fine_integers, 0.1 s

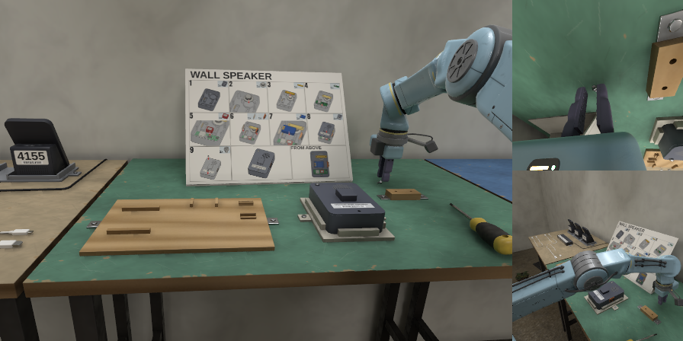R 705 -325 825, 7 -3 -100, -96 29 -7, 16. Base. Camera 79 264 1091, 89 -34 -31, -35 -94 3
70529,-32536,82514,-18508,24887,-997,1551,0,0,0

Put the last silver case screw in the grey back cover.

70648,-32619,81576,-18480,24914,-1001,1551,-16,5,-4
